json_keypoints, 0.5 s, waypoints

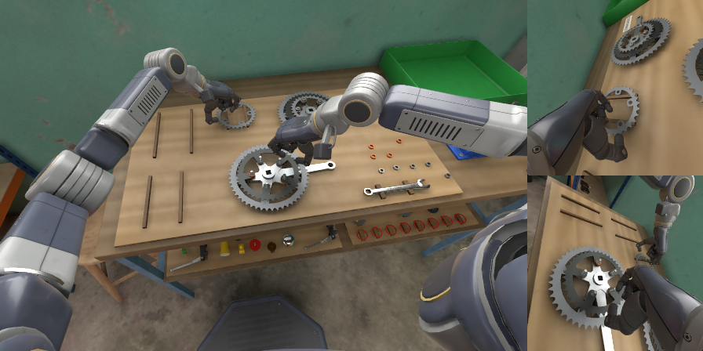R 455 -132 67, -1 -4 -100, 59 81 -4, 14, tips 17 26 106, 18 67 108, 7 44 74, -10 40 66, -21 39 60. L 671 23 30, 0 0 -100, -57 82 0, 29, tips 16 -16 107, 16 -77 107, 6 -44 74, -9 -40 66, -21 -39 59. Base. Camera 105 -12 540, 55 -8 -83, -15 -99 0
{"right": {"points": [456.4, -126.3, 186.5, 445.3, -145.5, 67.3, 465.3, -118.0, 65.9], "thumb": [17.4, 26.4, 106.2], "index": [17.6, 67.4, 108.0], "middle": [6.5, 43.6, 74.0], "ring": [-9.9, 40.3, 65.5], "little": [-21.5, 39.3, 59.5]}, "left": {"points": [671.7, 23.3, 150.1, 657.1, 43.5, 30.2, 685.2, 3.2, 30.0], "thumb": [16.1, -16.3, 106.8], "index": [16.0, -76.8, 107.5], "middle": [6.2, -44.0, 74.0], "ring": [-9.5, -40.2, 65.7], "little": [-20.9, -39.3, 59.5]}, "base": [0.0, 0.0, 0.000]}

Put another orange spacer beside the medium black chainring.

{"right": {"points": [472.1, -321.0, 185.2, 458.5, -334.8, 65.5, 483.5, -310.9, 64.9], "thumb": [17.0, 25.6, 107.1], "middle": [6.5, 43.6, 74.1], "ring": [-9.9, 40.3, 65.2], "little": [-20.9, 39.5, 59.0]}, "left": {"points": [671.7, 23.0, 150.7, 657.3, 43.1, 30.8, 685.3, 3.1, 30.7], "thumb": [15.3, -16.6, 106.7], "index": [15.8, -76.7, 107.5], "middle": [6.3, -44.1, 73.3], "ring": [-9.5, -40.3, 64.9], "little": [-21.5, -39.5, 59.0]}, "base": [-0.1, -0.1, 0.000]}
